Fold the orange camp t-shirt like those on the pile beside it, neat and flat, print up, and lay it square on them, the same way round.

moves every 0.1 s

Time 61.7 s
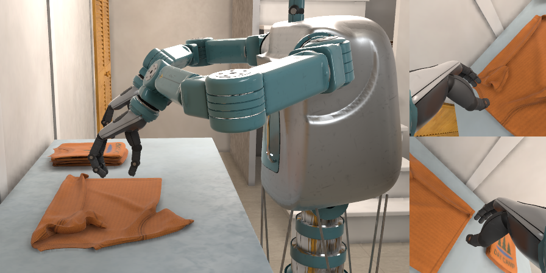C512 R436579619501600500400501492040t516521624i521575625m504577625e492526689 L448579526500600500600500501041t516480624i521424625m504423625e509531461

R467504497t500505500i500496500m500498500e488499486 L463504495500493500500t500497500i500503500m500501500e485500514
R466507497t501513497i500491499m500494499e488499485 L462506496500493500500t501486497i500509499m500506499e484500515
R466508497500500500500t500501500i500497500m500496500 L462507496500493501500t500498500i500503500m500504500e484502517
R467510497t500502500i500498500m500498500 L463509496500493501500m500504500e485503517
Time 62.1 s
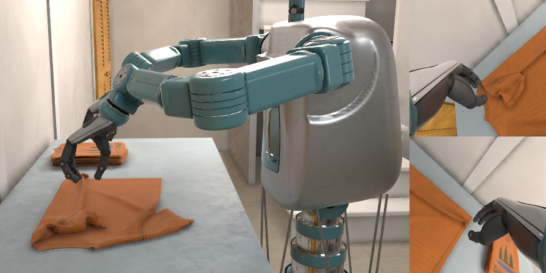C512 R422582618502600500400502492028t516527623i521569625m504572625e487526682 L432582524501600500599499511030t516473623i521430625m504427625e502531467

R469511497t500504500i500496500m500497500 L465510495500493501500t499501500i500500501m500500501
R472513498500500500500t500497501i500502501m500500501 L467512496500493501500t499501500m500501500
R474515498t500503500i500497500m500497500 L470513496500494500500t500497500i500502500
R477516498t499496501i500501500 L473515497500495500500t501486497i500509498m500506499
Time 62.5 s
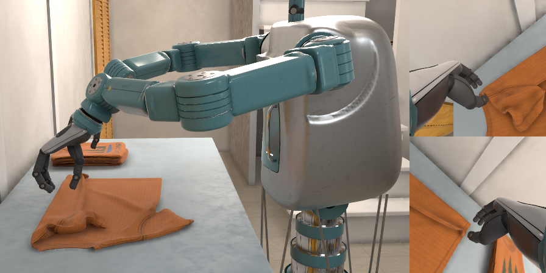C512 R410588617503600500400503491027t516528624i521568625m504571625e482529675 L419587522502600500598498520030t515474624i521431625m504428625e496533475

R480516498t500502500i500497500m500499500 L477516497500496501500t500498501i500503500m500504501
R484517498t501511498i500493499m500496499 L481516498500496501500m500504501
R488517499t500502500i500497500m500495500 L485517498500497501500t500500501i500501500m500501500
R492518499t499498500i500501500m500498500 L489517499500498501500t501486496i500510497m500505498
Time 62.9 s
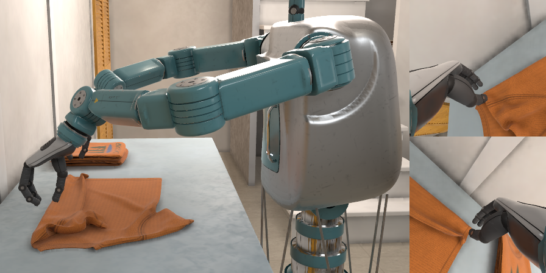C512 R404595617503600500400503492017t516532623i521563625m504566625e480533669 L411594522501600500597499525021t515470624i521435625m504433625e493537482

R495517500t500502500i500498500m500499500 L493517499t500498500i500503500m500505500
R498518500t499499501i500499501m500498501 L497518500t500497499i500502500m500503500
R500520500500500500500t500503500i500498500m500498500 L499520500t499506502i500496502m500500501
R500521500t501515495i499490497m500493498 L500522500t500502501i500499501m500501500
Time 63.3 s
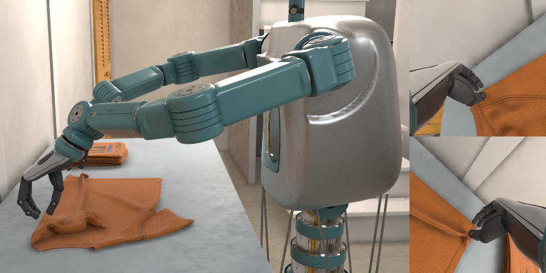C512 R403603616503600500400503491016t515532624i521563625m504565625e479537667 L410602521501600500597499525014t515466624i521438625m504436625e492541485

R500522500t500503500i500496500m500496500e500507495 L500524500t501494498i500505499m500503499e500508506
R500520500t500503499i500497499m500498499 L500523500t500500501i500502500m500502500
R500517500t499491503i501505502m500501501 L500520500t500500501i500502500m500503500
R502510500i500504501 L501512500t499503502i500499501
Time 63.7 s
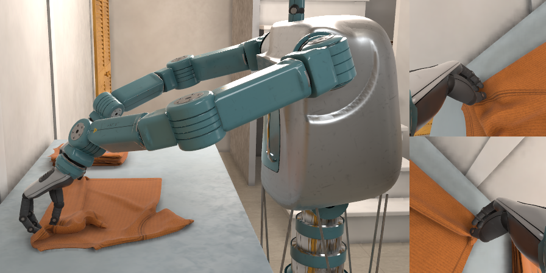C512 R403611616503600500400503491010t515535624i521559625m504561624e479540664 L410611522501600500597499525011t515465624i521440625m504439625e492544488

R502504500t500492501i500506501m500504501 L503504501t500504500i500497500m500499500
R504502500t500493501i500506501 L504502501t500506500i500495500m500496500
R504502500 L503502500t500503500i500498500m500498500
R504502501t500491501i500508500m500506501 L503501500t500508500i500494500m500494500
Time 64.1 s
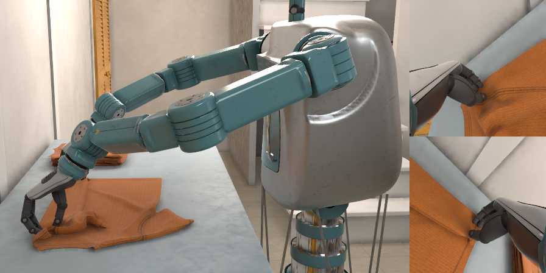C512 R404611616502600500400502491018t515531624i521564625m504565625e480540665 L411611522500600500597500525015t515467624i521437625m504437625e493545487

R504502501i500506500 L503501500m500495501
R504502501t500488500i500510500m500508500 L503501501t500512500i500490500m500491500
R504502500t500491500i500506500 L503501501i500496501m500494501
R504502500t500490500i500509500m500509501 L503501501t500512500i500495500m500490500
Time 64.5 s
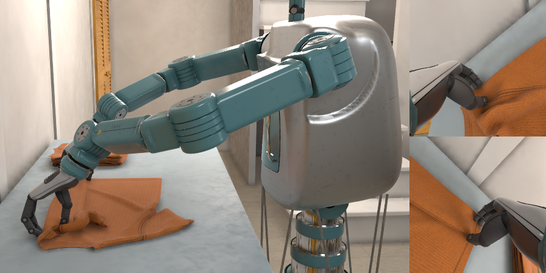C512 R406611616502600500400502491037t515520624i521572625m504571625e480541666 L412611522501600500597499525033t515477624i521429626m504429625e493545486

R503502500t500496500i500508500m500508501 L503500501t500510500i500498500m500496500
R503502501t500499500i500509500m500509501 L503500501t500511500i500496500m500497500
R503502501t500499500i500508500m500509500 L503501501t500509500i500496500m500499500
R504502501i500507500m500509500 L503501501t500508500i500495500m500497500
